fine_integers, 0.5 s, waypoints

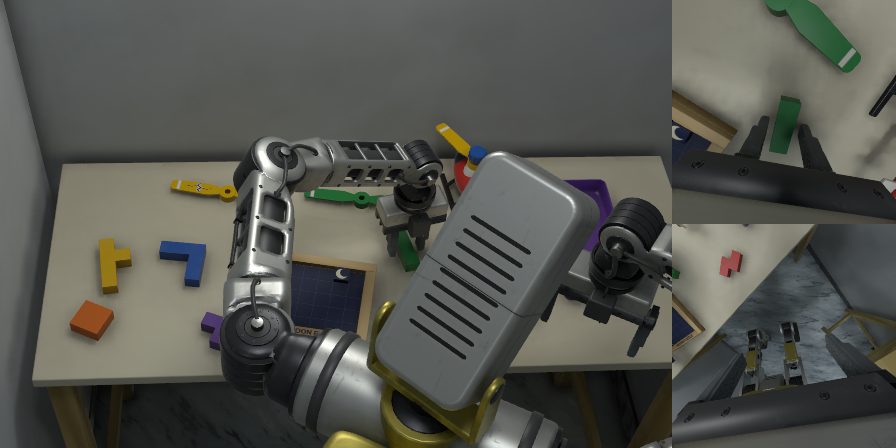R 313 -138 299, 0 0 -100, 0 -100 0, 110. L 539 200 25, 0 0 -100, 69 -72 0, 41. Base. Camera -560 -125 1448, 59 25 -77, 44 -90 5
31291,-13752,29898,31414,-13,17,11000,53875,19980,2460,29163,11674,-8,4146,0,0,0

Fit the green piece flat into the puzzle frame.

31287,-13751,29896,31414,-13,16,11000,53871,19985,2389,29162,11674,-1,1146,-9,-2,1
